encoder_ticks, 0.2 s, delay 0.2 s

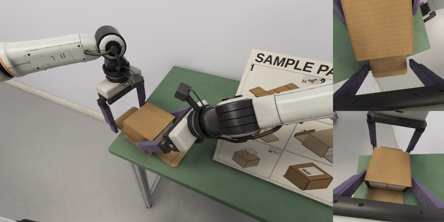R joints 111 16 -123 115 -129 23 62, 427 114 40, 28 65 -71, 92 -39 0, 128. L joints 87 48 -88 99 -92 90 -62, 479 236 12, 1 0 -100, -92 39 -1, 123. Torso joints 257. Base. Head 14 46. Camera 148 19 427, 67 17 -72, 24 -97 0
3306,2231,654,3354,583,2307,2757,128,3041,2589,1044,3171,999,3070,1341,123,257,0,0,2048,2206,2572

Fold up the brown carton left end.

3306,2231,654,3354,583,2307,2757,106,3039,2587,1043,3165,1003,3071,1337,101,256,0,0,2048,2206,2572
